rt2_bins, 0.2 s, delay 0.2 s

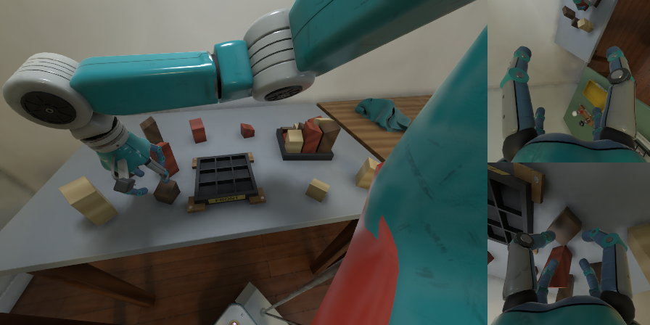R 465 -94 72, 11 -21 -97, 89 46 0, 56, tips 0 -35 123, 34 0 123, 0 34 123, -34 0 123. L 264 404 393, 65 -55 -52, -75 -55 -36, 126, tips 0 73 123, 73 0 123, 0 -73 123, -73 0 123. Base. Head -46 43. Camera 134 -59 353, 51 -52 -68, -72 -70 0

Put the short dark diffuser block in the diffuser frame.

0 128 128 128 128 128 128 142 128 128 128 128 128 128 128 128 128 128 128 128 128 128 128 128 128 128 0 128 128 128 128 128 128 128 128 128 128 128 128 128 128 128 128 128
